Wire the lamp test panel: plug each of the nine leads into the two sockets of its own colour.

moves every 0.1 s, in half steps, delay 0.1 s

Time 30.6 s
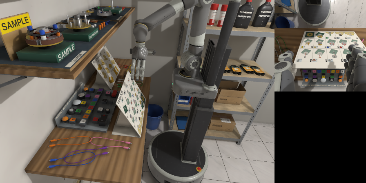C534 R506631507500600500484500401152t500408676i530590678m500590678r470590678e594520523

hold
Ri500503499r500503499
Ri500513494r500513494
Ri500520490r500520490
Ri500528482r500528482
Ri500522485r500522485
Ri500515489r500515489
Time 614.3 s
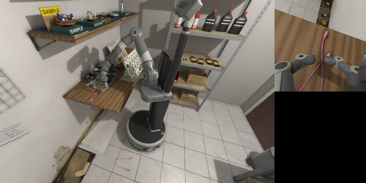C542 R404692459465578447406475525022t500476658i530624658m500521660r470624658e496574528

R470526432461538502500
R477526449477522501500
R488516471490510502500
R497506492496504503500
R501500498
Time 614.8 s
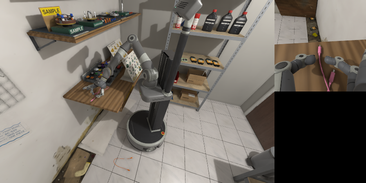C542 R399696447454566441414482548022t500476658i530623658m500522660r470624658e491589537

hold
hold
hold
R493512492
R486522484500498500500
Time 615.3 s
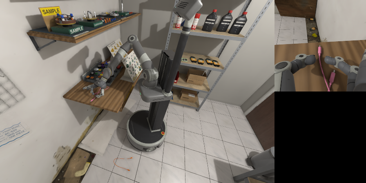C542 R399696447453566441414482548022t500476658i530623658m500522660r470624658e491589537

R482526479
R483524480502498501500
R485524481
R485524481
R487518486
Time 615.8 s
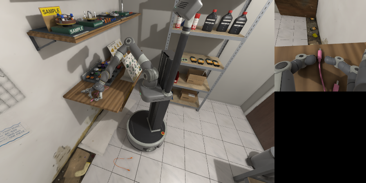C542 R394704441454566440413482546022t500476658i530623658m500522660r470624658e481596534

R493510492
R496510495
Rt500499501
hold
Rt500498502
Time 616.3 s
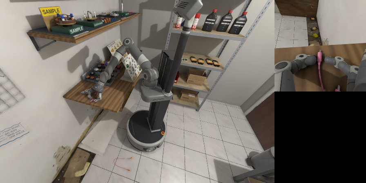C542 R393705440456566440413483546021t500477657i530623658m500522660r470624658e479596533

Rt500503501m500496500
Rt500504501
Rm500495500
Rt500504501m500495501
Rt500504501
Rm500495500
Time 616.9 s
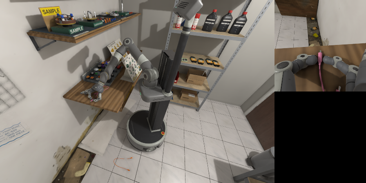C542 R393705440456566440413483546013t500480657i530623658m500517660r470624658e479596533

Rt500504500m500494499
Rt500504500
Rt500504500m500495500
Rt500499500m500500501
Rt500504497i500499500m500492495r500499501
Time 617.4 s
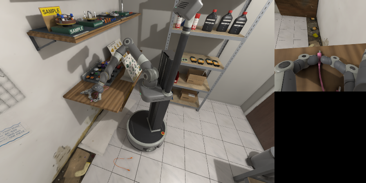C542 R393705439455566440413483546004t500483658i530623658m500511661r470624658e479596533

Rt500510494i500496503m500483489r500496504
Rt500514492i500493506m500478484r500492507
R496502503i500493505r500491507
R496494503t500515492i500494504m500477484r500492506
R497488501i500495504r500492506
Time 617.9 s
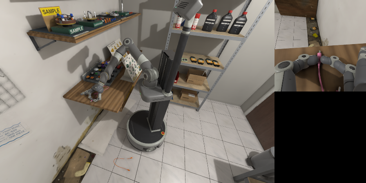C542 R393705440455566440413482546004t500483658i530613666m500511660r470616665e479596533

R501480498t500514492i500492505m500479486r500492505
R503474499t500510495i500492505m500484490r500492505
R502472501t500507496m500488493
R500482500i500495503r500494504
Ri500496502r500494503
